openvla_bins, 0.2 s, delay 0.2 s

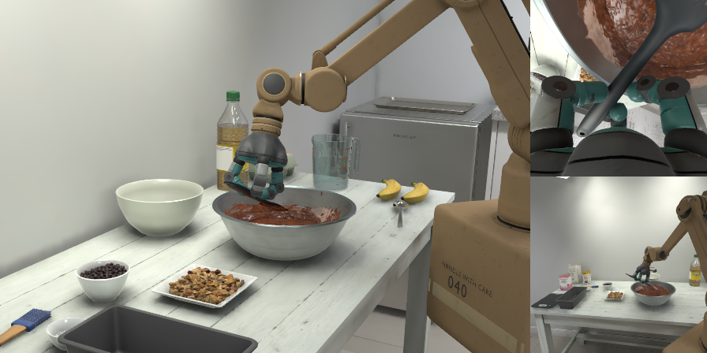R -21 34 1349, -18 98 -10, 91 13 -38, 25, tips 0 -24 109, 20 11 109, -19 11 108. Camera 509, 2 -97 -25

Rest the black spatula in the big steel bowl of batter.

128 132 129 128 128 128 20 128 128 128 128 128 128 128 128 128
